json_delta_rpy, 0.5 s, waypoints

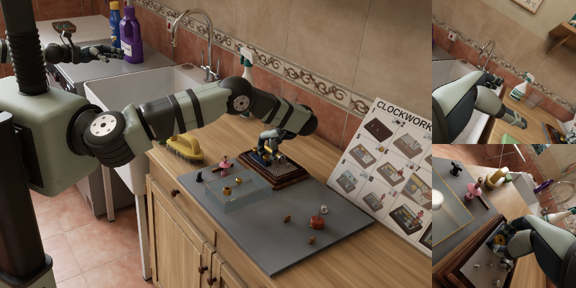R 526 -408 70, -1 0 -100, 37 93 0, 19, tips 13 23 104, 19 55 105, 5 54 105, -8 34 51. L 534 201 271, 19 -97 -15, -98 -19 0, 81, tips 13 10 103, 18 -89 104, 3 -89 105, -11 -90 102. Base. Camera -514 -808 761, 75 42 -51, 50 -86 3

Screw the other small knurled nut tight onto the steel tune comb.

{"right": {"position": {"x": -0.9, "y": 1.5, "z": -0.5}, "rotation": {"roll": -0.1, "pitch": -0.3, "yaw": -42.6}, "grip": 0.05, "thumb": {"thumb_x": 0.6, "thumb_y": 10.6, "thumb_z": -2.9}, "index": {"index_x": -0.5, "index_y": -4.6, "index_z": -1.4}, "middle": {"middle_x": 0.3, "middle_y": -5.3, "middle_z": -1.7}, "ring": {"ring_x": 0.0, "ring_y": 1.0, "ring_z": -3.1}}, "left": {"position": {"x": 0.0, "y": -0.6, "z": 0.0}}, "base": {"forward": -0.6, "left": 0.2, "turn_left": 0.0}}
